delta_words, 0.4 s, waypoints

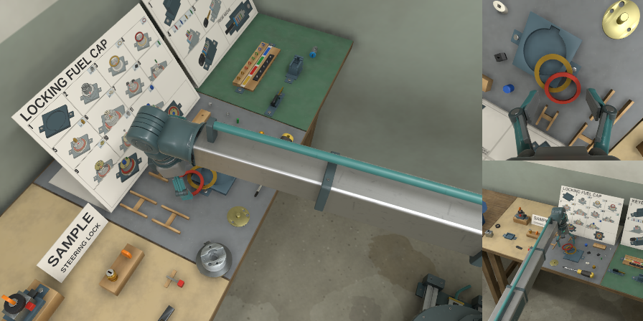R -125 793 510, 20 97 14, 8 13 -99, 80. Base. Camera 828, 1 81 58, 100 -1 0

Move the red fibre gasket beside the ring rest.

R right 4 down 19 away 2 tipaway 0
